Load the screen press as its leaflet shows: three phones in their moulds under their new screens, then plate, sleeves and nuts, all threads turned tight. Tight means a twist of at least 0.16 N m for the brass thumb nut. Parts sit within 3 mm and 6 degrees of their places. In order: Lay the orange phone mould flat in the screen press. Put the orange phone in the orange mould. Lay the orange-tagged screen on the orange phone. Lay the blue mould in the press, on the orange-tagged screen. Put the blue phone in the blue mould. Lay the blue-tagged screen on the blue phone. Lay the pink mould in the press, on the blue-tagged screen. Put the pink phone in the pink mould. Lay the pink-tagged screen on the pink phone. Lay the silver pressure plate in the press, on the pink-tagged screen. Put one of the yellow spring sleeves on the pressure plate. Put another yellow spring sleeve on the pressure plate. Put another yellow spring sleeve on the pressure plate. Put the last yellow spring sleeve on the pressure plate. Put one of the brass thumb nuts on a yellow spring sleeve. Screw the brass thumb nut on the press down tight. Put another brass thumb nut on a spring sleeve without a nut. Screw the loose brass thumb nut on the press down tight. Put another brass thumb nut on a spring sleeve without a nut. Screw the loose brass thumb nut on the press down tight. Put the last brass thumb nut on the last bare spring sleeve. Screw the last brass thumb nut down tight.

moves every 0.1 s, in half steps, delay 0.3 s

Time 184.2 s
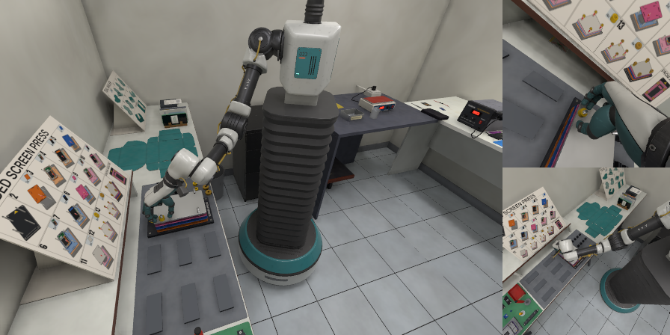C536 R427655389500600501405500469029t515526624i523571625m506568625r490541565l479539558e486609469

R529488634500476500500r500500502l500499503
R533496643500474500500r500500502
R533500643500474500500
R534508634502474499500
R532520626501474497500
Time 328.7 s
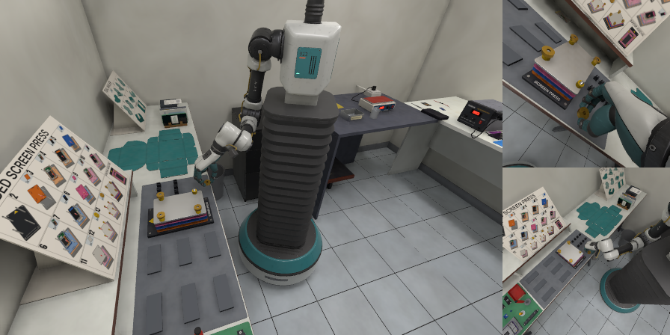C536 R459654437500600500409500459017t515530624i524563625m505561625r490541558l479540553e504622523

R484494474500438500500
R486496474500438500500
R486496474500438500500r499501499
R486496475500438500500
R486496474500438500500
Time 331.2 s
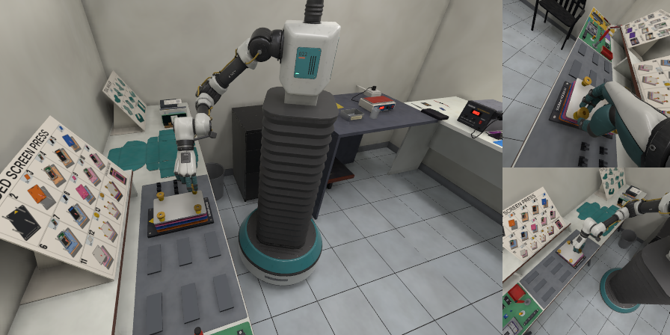C536 R448650423500600500514500401017t515530624i524563625m505561625r489542556l478542551e453597526

R502500499
R502504499500504500500
R502504499500522500500
R503500501500542500500
R503498501500554500500
R503498501501558502500
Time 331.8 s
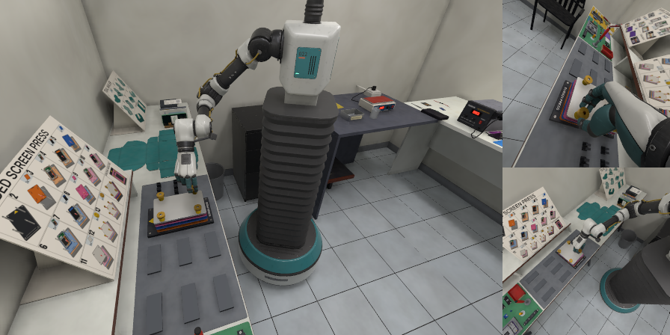C536 R448652423500600500512500401017t515529624i524562625m505561625r489542556l478542551e454598525

R503498501501558502500
R504498500500558500500
R503498501500558500500
R503498501500554500500
R504498500503536501500i497488496m501491496r500501500
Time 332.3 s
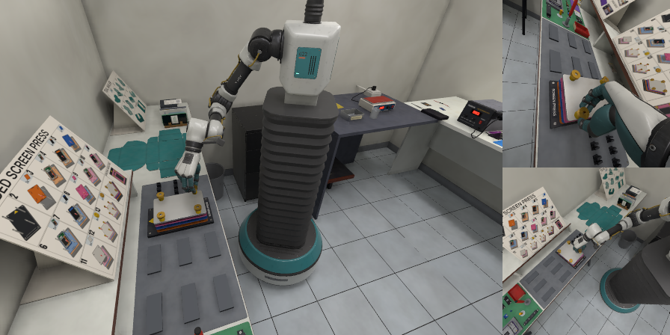C536 R448652423500600500467500406017t514530624i525562625m505561625r489542556l478542551e466608526

hold
hold
R503498501
hold
Rt502510497i499494498m500495498
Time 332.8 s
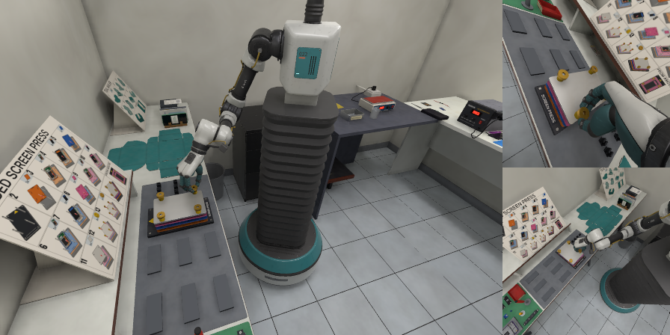C536 R448652423500600500439500421018t514530624i524563625m507562625r490543556l478542551e479616520

Rt499500500i500499500m500499500
Rt500498500i500502500m500502500
Rt500496500i500504500m500504500
Rt500491500i500510500m500511500r500499502l500499501
R502498499t501492500i500510499m500511499r500500504l501497503
Rt501495500i500506499m499507499r500499504l500499503
Ri500501500m499501500r501497504l501499505
R502498499500492500500r500498504l501499504
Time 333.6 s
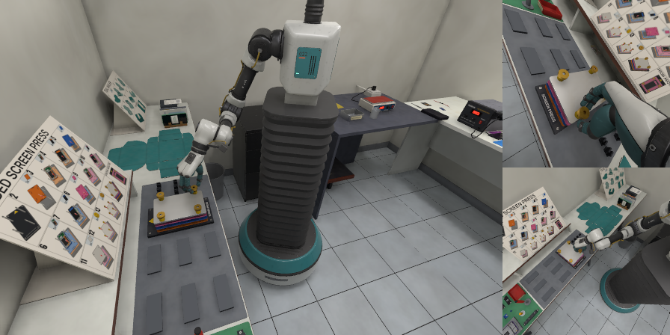C536 R448652423500600500440500420032t514523624i524570626m507570626r490542557l478541552e479616520

R504496498500480500500r500498504l501499504
R504496498500456500500r500500502
R503496497500426500500r500500502l500500502
R502496499500408500500
R500494500497404499500r500500502
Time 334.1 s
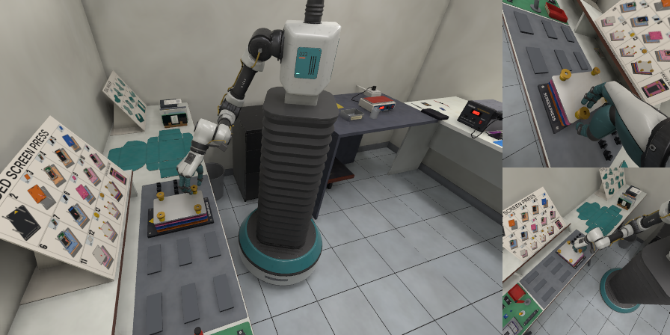C536 R449652423500600500447500415039t515520624i524573625m506573626r490540564l479539558e477615521

R500494500497426499500
R502494499497460499500
hold
hold
hold
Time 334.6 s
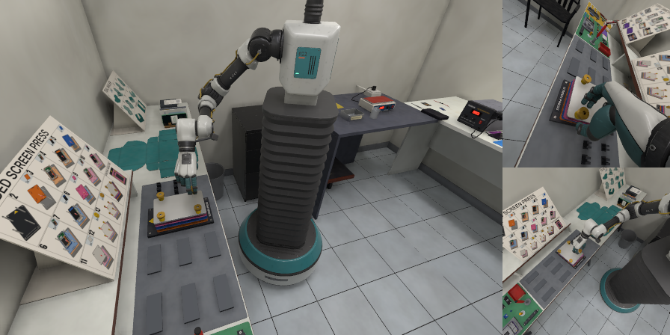C536 R448652423500600500512500401039t515520624i524573625m506573626r490540566l479539560e456600526

R479500483
R462502469
R475502465
R505500478
R527498496501500502500
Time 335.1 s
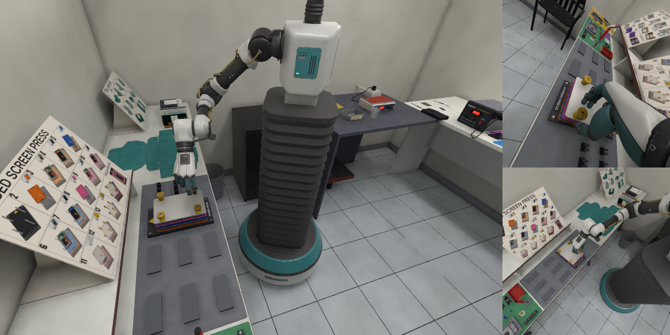C536 R446652421500600499514499401039t515520624i524573625m506573626r490540566l479539560e454598525

R531496510
R534498511t502501501
R534498502t506502501
R532496488t507504501
R525496473t508507500
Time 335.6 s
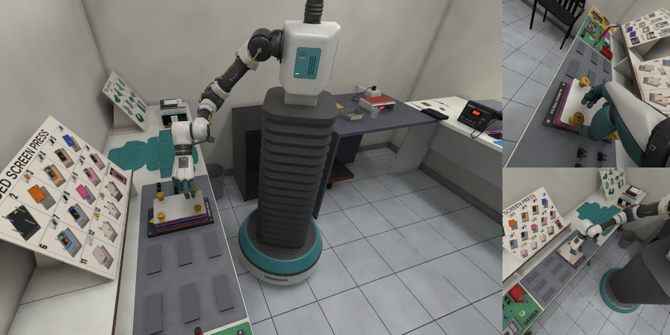C536 R447652419499600500514500401040t510518624i524573625m506573626r490540566l479539560e457602520

R512496459t506511499
R493494452t503513499
R464494464500500500500t498513499
R441496487t495509499
R456500520t496501500
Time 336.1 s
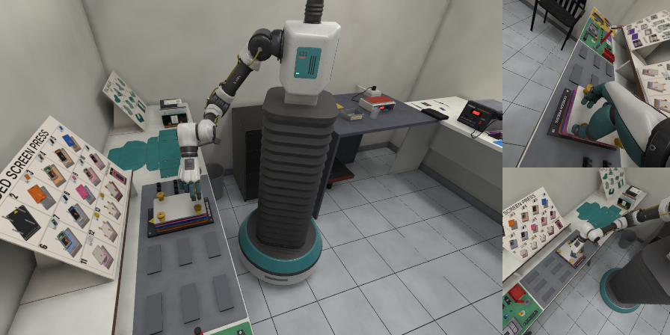C536 R453652414500600500514500401043t521516625i524573625m506573626r490540566l479539560e464608517

R492502544t497496500
R521500545t498494500
R531496530
R536496512t502495501
R538496500t506497501
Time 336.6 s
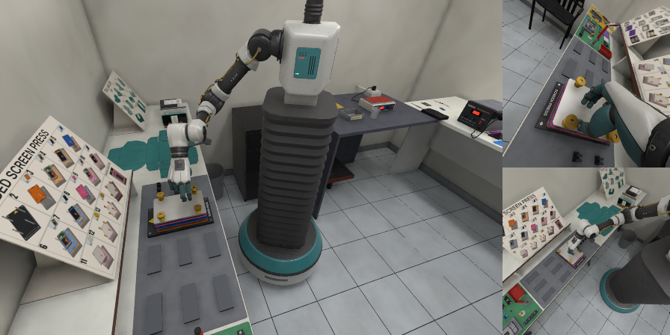C536 R444653416500600500514500401033t515525624i524573625m506573626r490540566l479539560e458603516

R533498485
R525498473t508505500
R510496460t506509500
R493494452t503512499
R464494464t499513499
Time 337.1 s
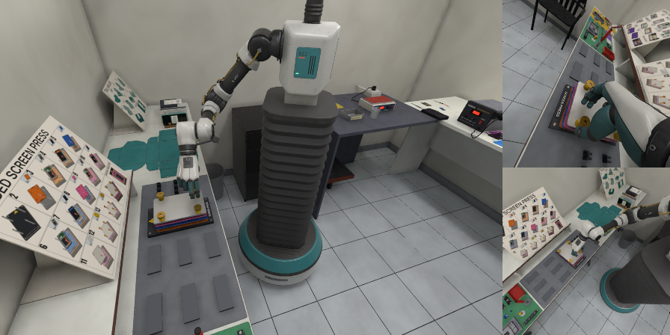C536 R451653418500600500514500401047t514511625i524573625m506573626r490540566l479539560e460605521

R442496485t495511499
R456500518t493505499
R489502543t493499500
R520500544t496496500
R531496530t498494501
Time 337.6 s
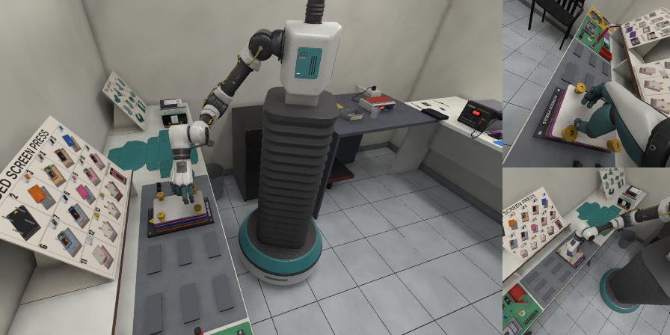C536 R445652411500600500514500401033t520525624i524573625m506573626r490540566l479539560e462607512

R536496512t502492501
R538496500t507494501
R533498485t509499501
R525498473t509504501
R510496460t507507500
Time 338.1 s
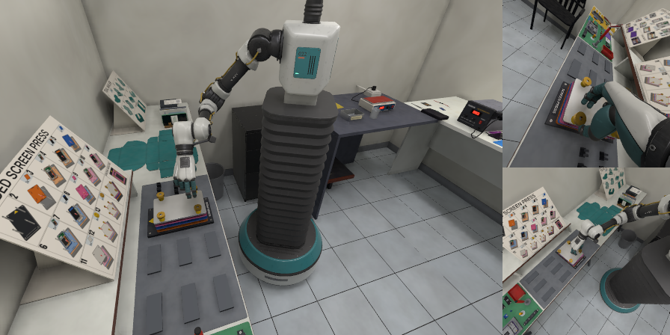C536 R449653419500600500514500401042t508517624i524573625m506573626r490540566l479539560e458603521

R493494452t503511499
R463494462t499512499
R441496483t496511499
R456500518t493505500
R489502543t493500500
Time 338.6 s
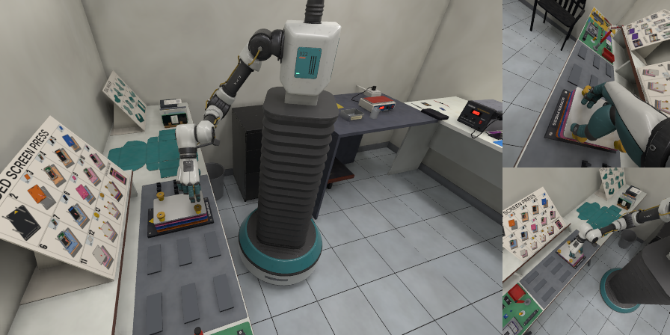C536 R452652412501600500514500401041t524517625i524573625m506573626r490540566l479539560e464609515

R520500544t495497500
R532496531t497495500
R537496514t502492501
R537496498t507494501
R532498483t509499501
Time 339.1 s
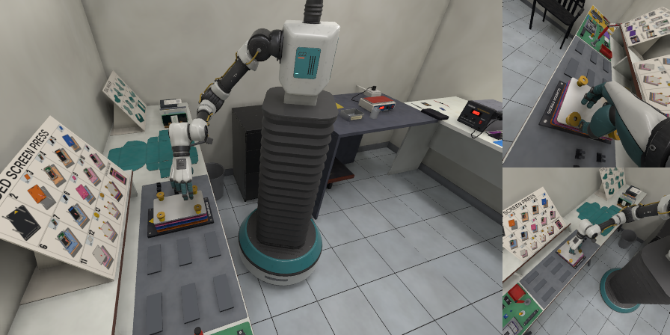C536 R446653418500600500514500401032t510526623i524573625m506573626r490540566l479539560e458603519

R525498473t509504500
R525496473t506508500
R527492481t503510500
R515492513t500509500
R498492543t497503500
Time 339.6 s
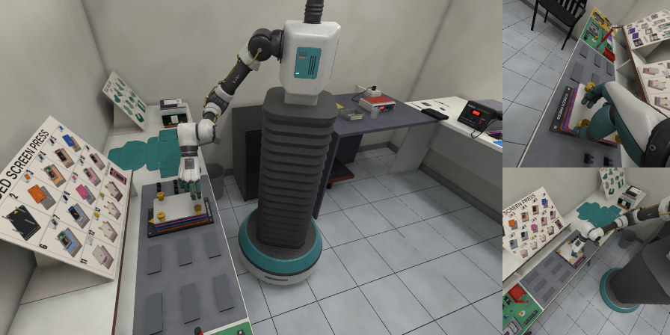C536 R453653417500600500514500401046t517512625i524573625m506573626r490540566l479539560e462607519

R473492546t496500500
R458492528
R467494509
R487498500t500499500
R501498497
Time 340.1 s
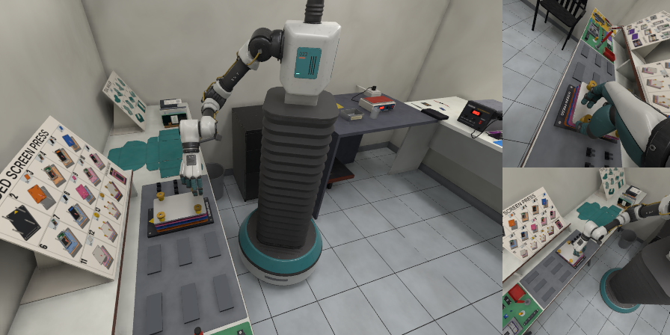C536 R452652422500600500514500401037t516522625i524573625m506573626r490540566l479539560e459603524

hold
hold
hold
hold
hold
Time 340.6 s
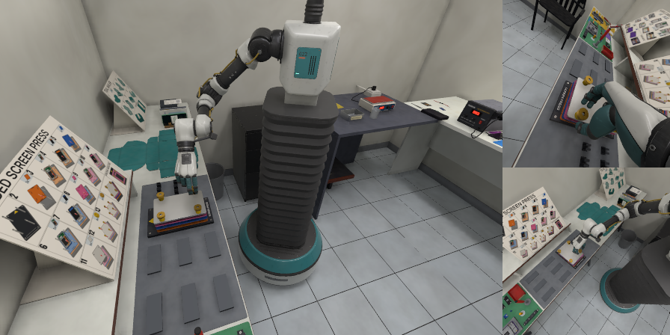C536 R448651423500600500514500401038t515521625i524573625m506573626r490540566l479539560e454598526

R503498501
hold
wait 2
R481502482
R464506466
R477506464
